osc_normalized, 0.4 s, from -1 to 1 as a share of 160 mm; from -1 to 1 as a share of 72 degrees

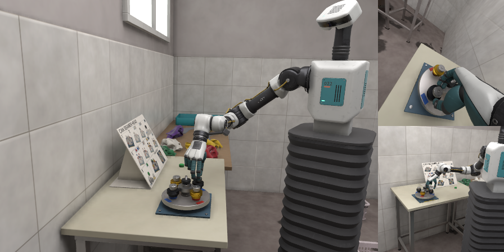R 426 -401 955, -1 -1 -100, 96 29 -1, 34, tips 15 22 124, 24 72 125, 6 71 125, -10 40 62, -22 40 57. Base. Camera 1339 199 1379, -80 -57 -20, -58 81 2

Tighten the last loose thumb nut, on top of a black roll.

[0.007, -0.003, -0.028, 0.002, 0.001, 0.498, 0.47, -0.004, 0.035, 0.000, -0.007, -0.021, 0.000, 0.000, -0.017, 0.001, 0.002, -0.002, 0.010, 0.001, 0.000, 0.008, 0.000, 0.000, 0.000]
